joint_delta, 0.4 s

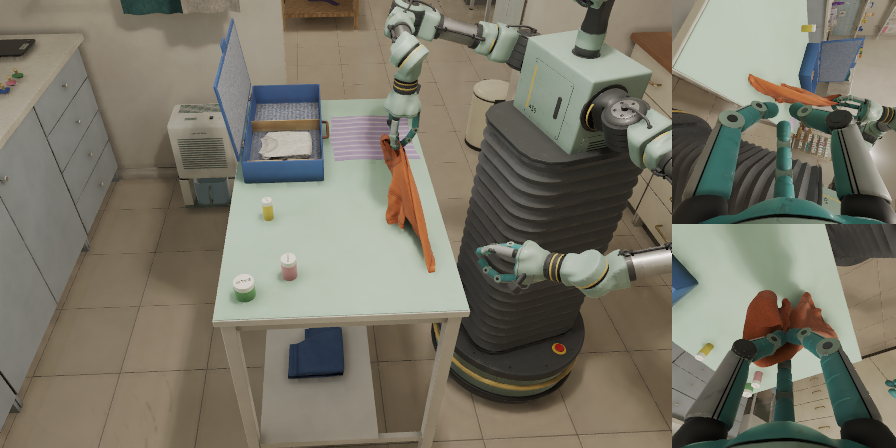R joints 106 22 -93 97 -113 111 114, 492 -61 1072, 4 0 -100, -26 96 -1, 4, tips 0 -5 147, 9 6 148, -12 8 149. L joints 62 91 -88 114 -22 35 -79, 424 319 983, 50 -78 -37, 60 0 80, 16, tips 0 16 147, 14 -8 147, -13 -8 146. Torso joints 376. Base. Camera 1008 1060 1855, -22 -72 -66, -96 30 -1

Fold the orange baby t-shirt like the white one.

R470504475446463453463511t500519489i477486483m524485483 L500500500500500500500499i500500500m500500500 B500500500
